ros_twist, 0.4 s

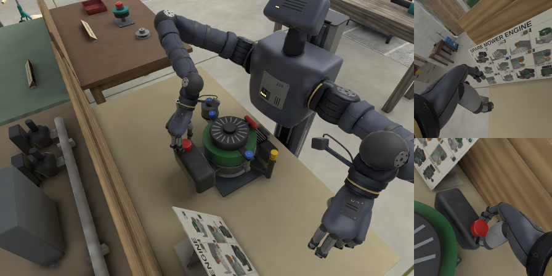R 497 -72 935, 0 1 -100, 95 31 0, 39, tips 15 19 124, 24 73 125, 7 73 125, -10 43 56, -22 42 51. L 460 439 1072, 0 0 -100, -96 -29 0, 63, tips 15 -8 124, 24 -85 125, 6 -85 125, -10 -40 66, -21 -39 60. Base. Camera 764 449 1639, -37 -53 -76, -78 62 -4

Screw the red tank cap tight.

right_twist: {linear: {x: 0.001, y: 0.000, z: -0.001}, angular: {x: -0.01, y: -0.01, z: -1.97}}
right_gripper: {position: 0.024}
right_thumb: {thumb_x: 0.000, thumb_y: 0.000, thumb_z: 0.000}
right_index: {index_x: 0.000, index_y: 0.000, index_z: 0.000}
right_middle: {middle_x: 0.000, middle_y: 0.000, middle_z: 0.000}
right_ring: {ring_x: 0.000, ring_y: 0.000, ring_z: 0.000}
right_little: {little_x: 0.000, little_y: 0.000, little_z: 0.000}
left_twist: {linear: {x: 0.000, y: 0.000, z: 0.000}, angular: {x: 0.00, y: 0.00, z: 0.00}}
left_gripper: {position: 0.063}
left_thumb: {thumb_x: 0.000, thumb_y: 0.000, thumb_z: 0.000}
left_index: {index_x: 0.000, index_y: 0.000, index_z: 0.000}
left_middle: {middle_x: 0.000, middle_y: 0.000, middle_z: 0.000}
left_ring: {ring_x: 0.000, ring_y: 0.000, ring_z: 0.000}
left_little: {little_x: 0.000, little_y: 0.000, little_z: 0.000}
cmd_vel: {linear: {x: 0.000, y: 0.000}, angular: {z: -0.002}}
